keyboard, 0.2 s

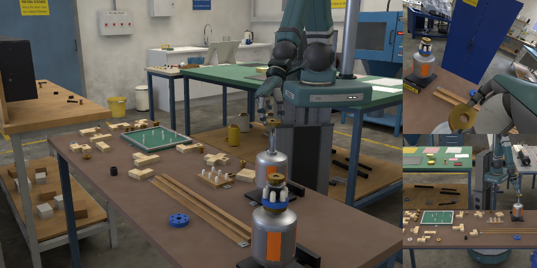R 211 303 1123, 16 95 -28, -86 0 -50, 28, tips 16 16 124, 16 74 125, 6 45 63. Base. Camera 569, -1 29 96, 100 2 0

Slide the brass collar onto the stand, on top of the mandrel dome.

> f2 x15
